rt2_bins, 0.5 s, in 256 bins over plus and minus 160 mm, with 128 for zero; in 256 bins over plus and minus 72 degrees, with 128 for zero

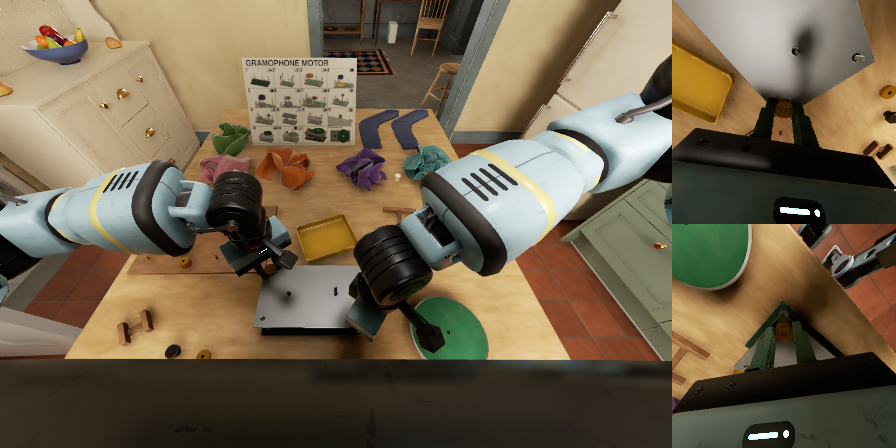R 299 -66 91, 0 -1 -100, -81 59 0, 24. L 398 144 91, 1 0 -100, -64 77 0, 24. Base. Head 0 52. Camera 175 0 535, 62 0 -79, 0 -100 0

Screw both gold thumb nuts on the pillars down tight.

0 128 128 128 128 127 22 255 128 128 128 128 128 22 255 128 128 128 128 128
